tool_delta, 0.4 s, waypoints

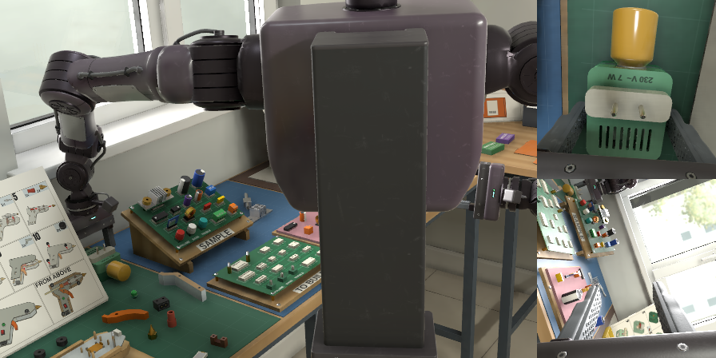R 317 564 1391, -93 -5 35, 13 -97 21, 52. L -425 713 1430, 6 100 -4, -62 1 -78, 80. Base. Camera 1478, -2 36 93, 100 6 0

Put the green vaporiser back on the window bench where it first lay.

R500500500500500500500 L513497438500500500500 B500500500
